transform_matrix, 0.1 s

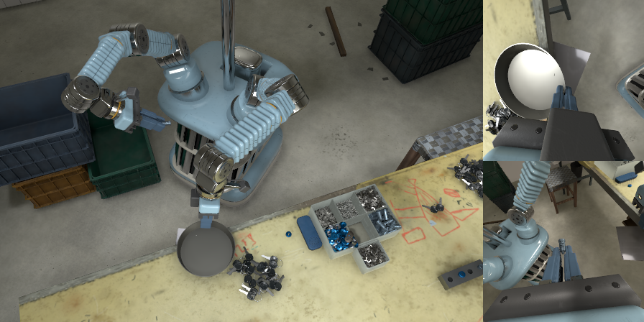R 471 85 127, -47 57 -67, 76 65 1, 11. L 615 330 23, 28 2 -96, -80 -55 -24, 4. Camera 942 622 1028, -46 -26 -85, -51 86 1
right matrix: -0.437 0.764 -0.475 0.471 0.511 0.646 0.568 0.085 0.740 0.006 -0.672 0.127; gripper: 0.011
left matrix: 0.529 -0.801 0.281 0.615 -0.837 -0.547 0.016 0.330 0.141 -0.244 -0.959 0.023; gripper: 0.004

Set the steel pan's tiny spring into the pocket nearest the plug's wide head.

right gripper: 0.008
left matrix: 0.492 -0.824 0.281 0.614 -0.859 -0.512 0.003 0.333 0.141 -0.243 -0.960 0.023; gripper: 0.006
